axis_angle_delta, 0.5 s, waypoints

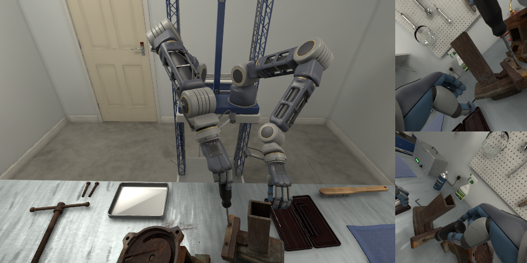R 869 -30 257, 4 19 -98, 97 24 9, 14, tips 13 21 104, 13 58 105, 5 38 53, -9 36 47. L 837 133 131, 42 -7 -90, -90 -9 -42, 30, tips 13 -18 105, 18 -61 105, 3 -60 105, -10 -61 102. Camera 1237 -98 667, -82 -1 -57, -2 100 0

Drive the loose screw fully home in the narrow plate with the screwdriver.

right position: 0.2 -0.4 -0.5; rotation: 0.03 0.18 -0.98 55.8; gripper: 0.0; thumb: 0.5 3.4 -1.4; index: 0.5 -3.3 -1.6; middle: 0.0 0.0 0.0; ring: 0.0 0.0 0.0
left position: 0.0 -0.1 0.1; gripper: 3.0; thumb: 0.0 0.0 -0.1; index: 0.0 -0.1 0.0; middle: 0.0 0.0 0.0; ring: 0.0 0.0 0.0
